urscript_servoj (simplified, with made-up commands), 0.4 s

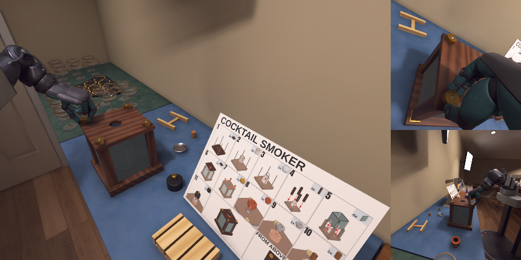R joints -42 96 190 -36 -89 78, 641 395 1080, 0 1 -100, 79 -61 0, 20, tips 14 29 121, 24 64 122, 6 64 122, -8 28 66, -17 30 58. Torso joints 706. Base. Camera 366 -294 1457, 65 52 -56, 61 -79 -2
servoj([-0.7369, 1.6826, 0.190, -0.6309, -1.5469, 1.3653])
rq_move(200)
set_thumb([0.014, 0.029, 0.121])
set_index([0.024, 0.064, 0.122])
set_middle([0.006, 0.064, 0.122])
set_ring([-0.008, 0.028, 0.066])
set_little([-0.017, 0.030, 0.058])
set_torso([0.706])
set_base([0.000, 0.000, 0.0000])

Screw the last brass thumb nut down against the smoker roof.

servoj([-0.7363, 1.6746, 0.263, -0.6139, -1.9382, 1.9030])
rq_move(241)
set_thumb([0.017, 0.045, 0.116])
set_index([0.022, 0.056, 0.120])
set_middle([0.006, 0.057, 0.120])
set_ring([-0.008, 0.028, 0.063])
set_little([-0.016, 0.031, 0.057])
